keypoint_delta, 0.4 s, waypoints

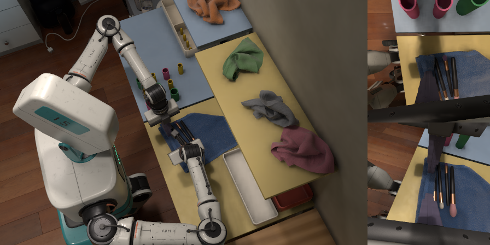R -140 1476 657, -24 86 44, 88 0 48, 0. L -189 1481 740, 7 99 -12, 88 -1 47, 0. Base. Camera 1515, -8 88 47, 100 9 0

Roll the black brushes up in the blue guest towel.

R500502500500501499500501499 L500501500499499499499499499 B500500500
